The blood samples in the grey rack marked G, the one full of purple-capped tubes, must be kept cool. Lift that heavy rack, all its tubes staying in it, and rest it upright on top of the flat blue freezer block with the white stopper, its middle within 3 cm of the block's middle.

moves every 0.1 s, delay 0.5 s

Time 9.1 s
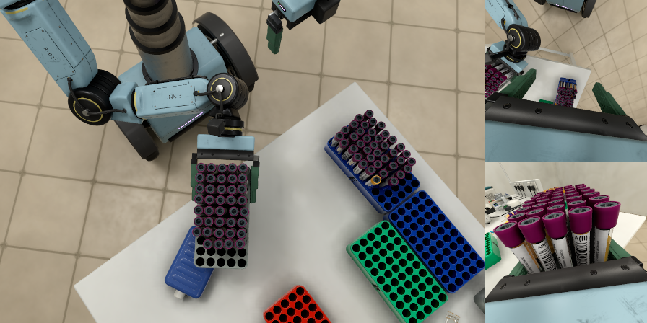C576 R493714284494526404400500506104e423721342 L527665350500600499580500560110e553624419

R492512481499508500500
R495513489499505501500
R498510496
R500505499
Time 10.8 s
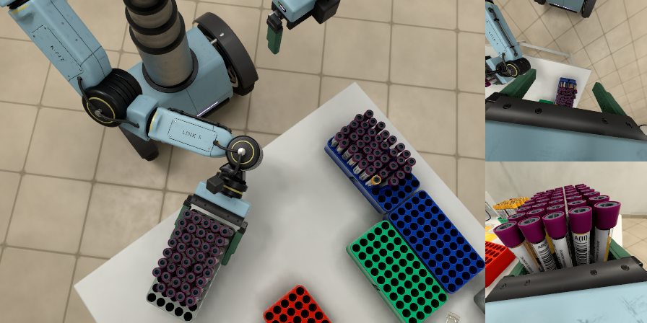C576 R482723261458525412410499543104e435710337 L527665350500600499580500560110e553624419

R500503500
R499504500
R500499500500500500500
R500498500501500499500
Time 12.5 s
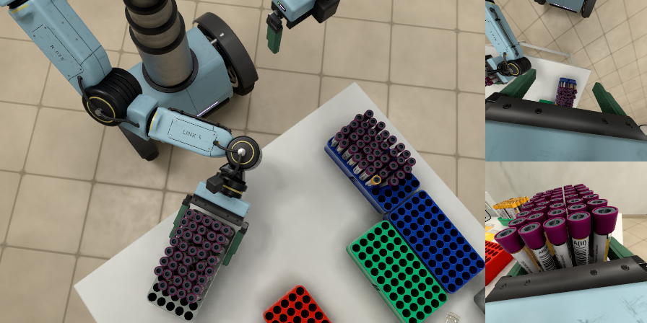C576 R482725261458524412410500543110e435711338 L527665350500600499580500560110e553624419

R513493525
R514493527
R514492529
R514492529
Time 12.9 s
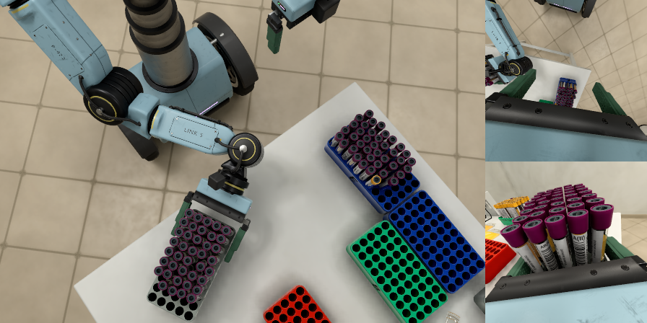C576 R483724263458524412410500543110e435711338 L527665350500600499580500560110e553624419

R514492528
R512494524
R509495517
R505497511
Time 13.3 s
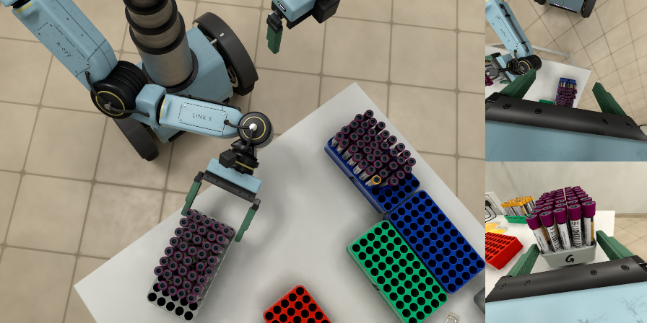C576 R488721274459524412410500543110e438712342 L527665350500600499580500560110e553624419

hold
hold
hold
hold
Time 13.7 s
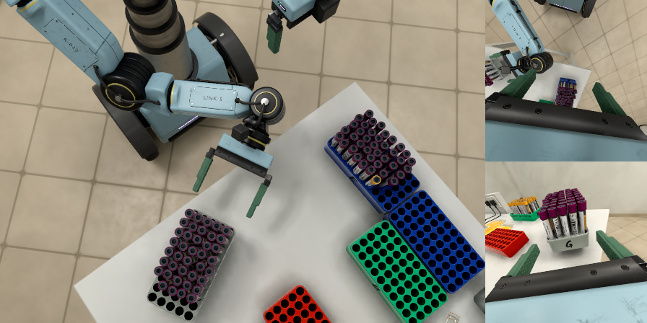C576 R493718285458524412410500543110e442712347 L527665350500600499580500560110e553624419

R500500500
hold
hold
hold
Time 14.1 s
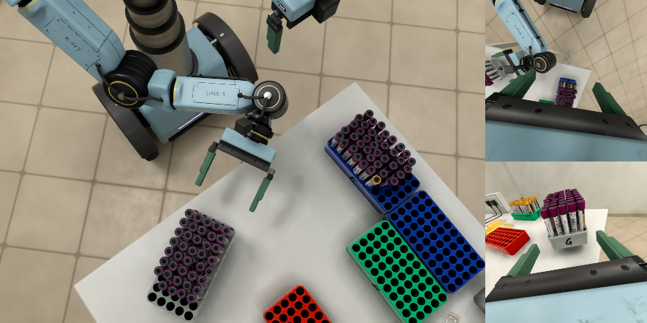C576 R494718287458524412410500543110e443712348 L527665350500600499580500560110e553624419

hold
hold
hold
hold
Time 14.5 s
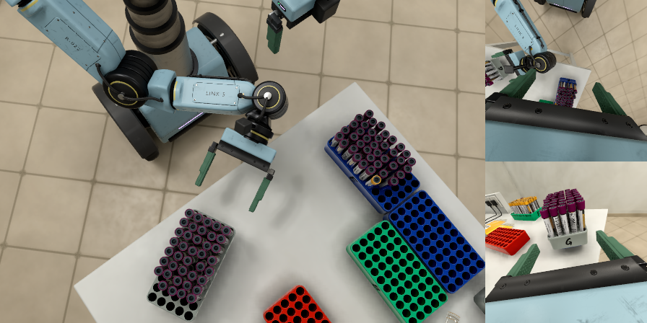C576 R494718287458524412410500543110e443712348 L527665350500600499580500560110e553624419

hold
hold
hold
hold
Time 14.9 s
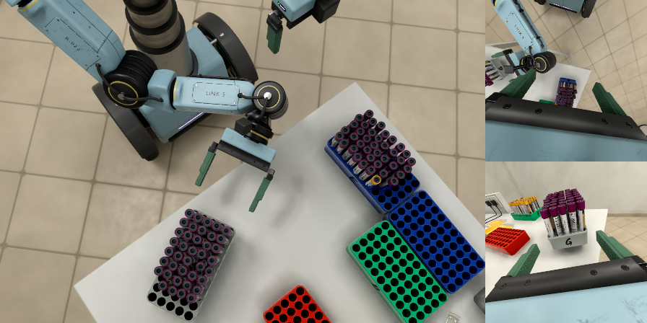C576 R494718287458524412410500543110e443712348 L527665350500600499580500560110e553624419

done
